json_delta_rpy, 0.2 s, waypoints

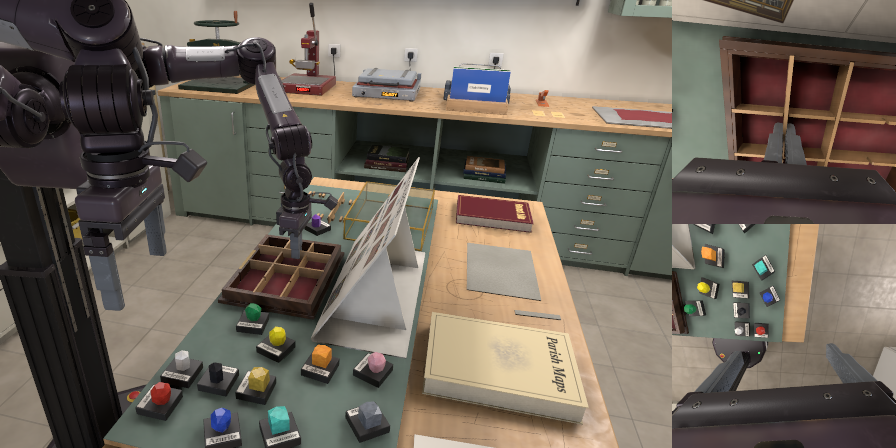R 389 -477 344, 0 0 -100, 0 -100 0, 110. L 490 93 49, 0 0 -100, -16 -99 0, 3. Base. Camera 668 -970 673, -7 89 -45, 100 9 2

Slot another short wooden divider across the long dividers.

{"right": {"position": {"x": 0.0, "y": 0.5, "z": 0.2}, "rotation": {"roll": -0.1, "pitch": -0.1, "yaw": 0.0}}, "left": {"position": {"x": 0.5, "y": -0.1, "z": -3.6}, "grip": 0.00}, "base": {"forward": 0.0, "left": -0.1, "turn_left": 0.0}}
